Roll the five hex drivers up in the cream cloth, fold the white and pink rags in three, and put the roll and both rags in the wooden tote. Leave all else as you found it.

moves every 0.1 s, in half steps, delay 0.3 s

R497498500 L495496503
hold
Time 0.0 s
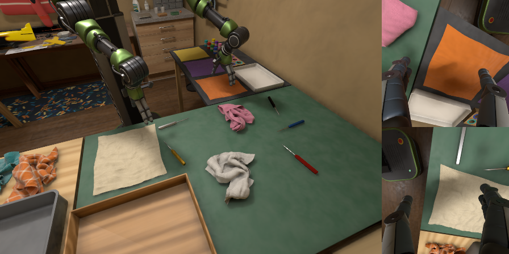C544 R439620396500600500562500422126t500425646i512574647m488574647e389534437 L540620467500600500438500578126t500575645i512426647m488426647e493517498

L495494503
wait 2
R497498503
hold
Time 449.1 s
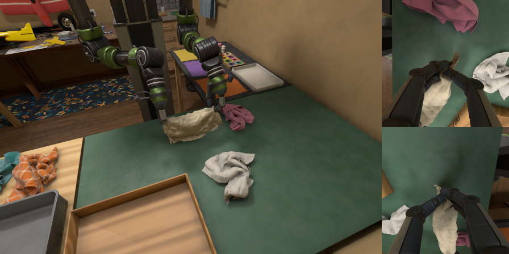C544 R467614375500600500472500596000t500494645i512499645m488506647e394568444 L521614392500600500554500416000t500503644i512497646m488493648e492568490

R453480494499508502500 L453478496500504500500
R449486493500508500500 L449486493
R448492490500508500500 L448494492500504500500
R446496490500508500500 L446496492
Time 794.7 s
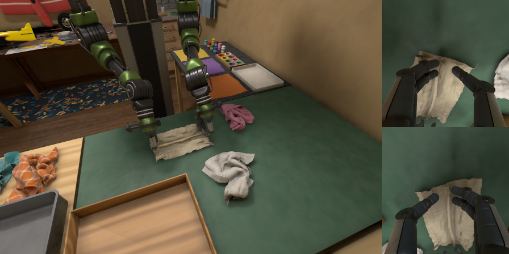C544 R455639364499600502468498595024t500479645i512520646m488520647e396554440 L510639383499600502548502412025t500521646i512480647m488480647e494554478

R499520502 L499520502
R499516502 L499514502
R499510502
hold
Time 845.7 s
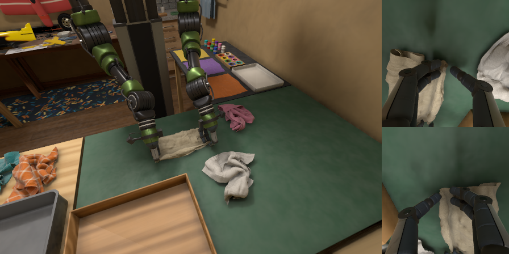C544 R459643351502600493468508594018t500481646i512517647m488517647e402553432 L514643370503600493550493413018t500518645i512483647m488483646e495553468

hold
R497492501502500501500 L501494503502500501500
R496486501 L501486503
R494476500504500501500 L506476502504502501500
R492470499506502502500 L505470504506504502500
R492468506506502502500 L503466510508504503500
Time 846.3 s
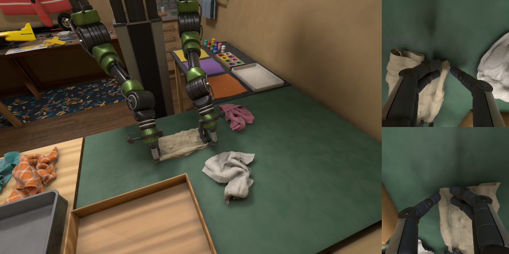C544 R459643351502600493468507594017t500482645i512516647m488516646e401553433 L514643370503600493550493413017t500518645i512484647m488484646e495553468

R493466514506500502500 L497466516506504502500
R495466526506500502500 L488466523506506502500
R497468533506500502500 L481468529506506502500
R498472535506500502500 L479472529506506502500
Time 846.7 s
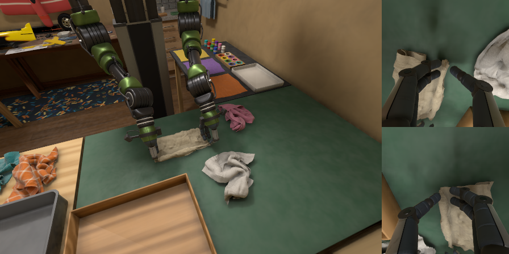C544 R458639351501600496468505595017t500482645i512516647m488516646e401553433 L514639370502600496548496413017t500518645i512484647m488484646e496554469

R498480529 L483478524
R500486519 L488486515
R499494510502500501500
hold
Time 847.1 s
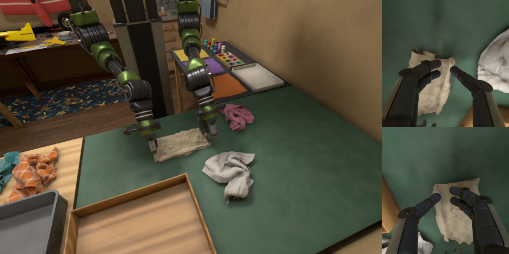C544 R457634356500600499468501595017t500482645i512516647m488516646e398554437 L512634374500600499546499411017t500518645i512484647m488484646e495554473

hold
hold
R502498505t500492500i500508500m500509500 L497498503500502500500t500508500i500491500m500491500
R504498508t500483500i500517500m500517500 L492500504t500517500i500483500m500483500
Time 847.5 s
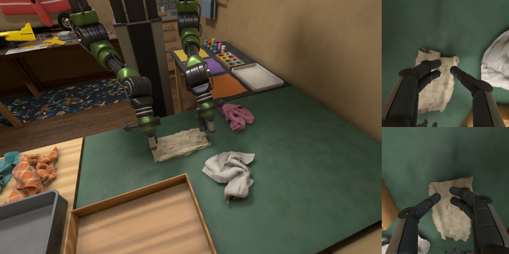C544 R457632358500600500468500595017t500482645i512516647m488516646e397554438 L511632376500600500545500411017t500518645i512484647m488484646e495554475

R506500513t500476500i500524500m500524500 L487500506500504500500t500524500i500476500m500476500
R507500515t500475500i500525500m500525500 L483500507500504500500t500525500i500475500m500475500
R510500519 L480500508500504500500
R510500519 L480500510500504500500
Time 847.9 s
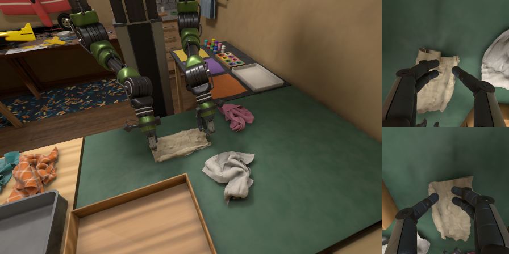C544 R457632358500600500468500595030t500476646i512523647m488523647e397554438 L510632376500600500544500410031t500525646i512477647m488477647e495554475

R512500519 L480500510500506500500
R510500519 L480500510500506500500
R510500520 L480500508500506500500
R510500520 L480500508500506500500
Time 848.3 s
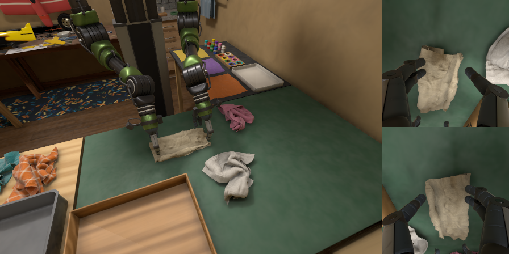C544 R459632361500600500468500595077t500452646i512546647m488546647e397554439 L508632377500600500542500409078t500548646i512453647m488453647e494554476

R510500520 L480500508
R510500519 L478500509500504500500
R510500519 L478500509500506500500
R510500519 L478500509
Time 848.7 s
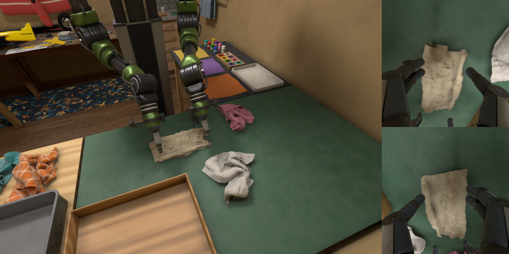C544 R461632364500600500468500595079t500451646i512547647m488548647e397554440 L505633378500600500539500408080t500549646i512452647m488452647e494554478

R510500519 L480500510499506502500
R510500519 L480500508
R510504519 L482502509500504500500
R507506515 L485506505500504500500
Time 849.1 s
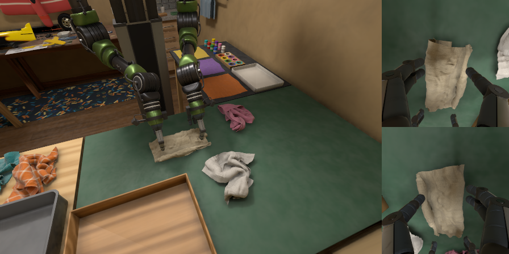C544 R463633367500600500468500595079t500451646i512547647m488548647e396554440 L501633380500600500536500407080t500549646i512452647m488452647e494555479

R504510512 L490510505
R502514507 L492514504
R502516505 L493514502
R502516505 L495516502
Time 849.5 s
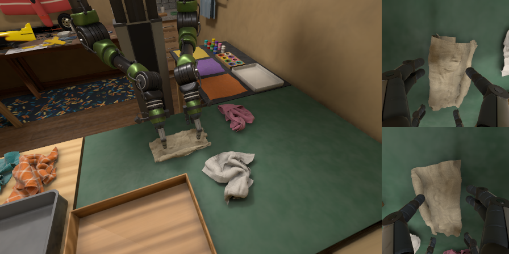C544 R464633369500600500468500595079t500451646i512547647m488548647e396554441 L498633381500600500534500406080t500549646i512452647m488452647e494555480

R502514505 L497514503
R501512504 L497512503
hold
hold
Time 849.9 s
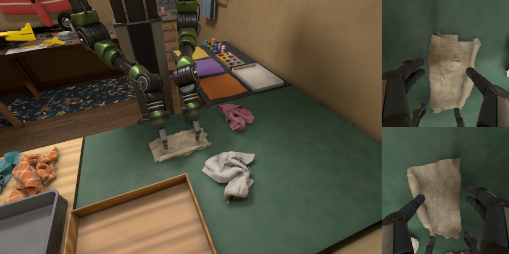C544 R465636370500600500468500595079t500451646i512547647m488548647e397554441 L497636381500600501534501406080t500549646i512452647m488452647e494555480

hold
hold
R500502500 L499502502
R499508502 L499508504
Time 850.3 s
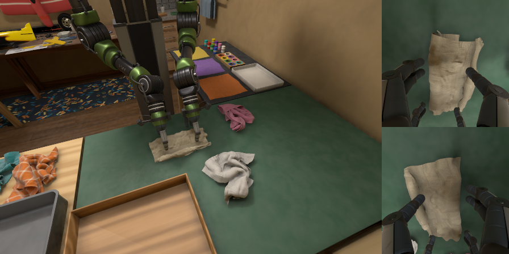C544 R465637370500600500468500595079t500451646i512547647m488548647e397554440 L497637381500600500534500406080t500549646i512452647m488452647e494555480

R499516502 L499516504
R499520504 L498520506
R499522502 L498522506
R499520502 L498520506
R499518502 L499518504
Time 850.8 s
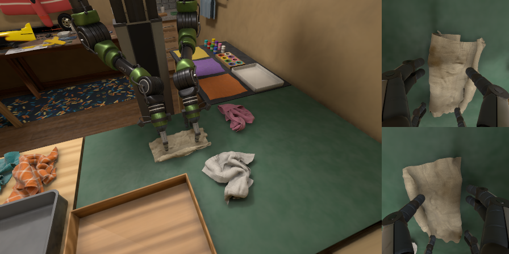C544 R465639370500600500468500595079t500451646i512547647m488548647e398554440 L497639381500600500534501406080t500549646i512452647m488452647e494555479

R499514502 L499514502
R497514501 L499512502
R499512502 L499512502
R499510502 L499510502
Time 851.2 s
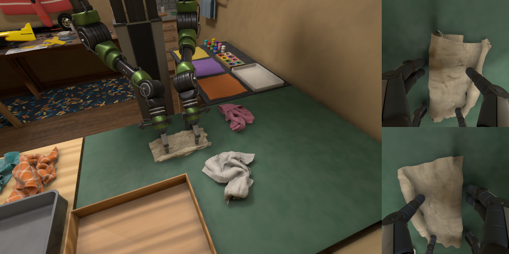C544 R465643371500600500468500595079t500451646i512547647m488548647e399554439 L497643382500600500534501406080t500549646i512452647m488452647e494555479

R499506502 L497508501
hold
hold
L499500502
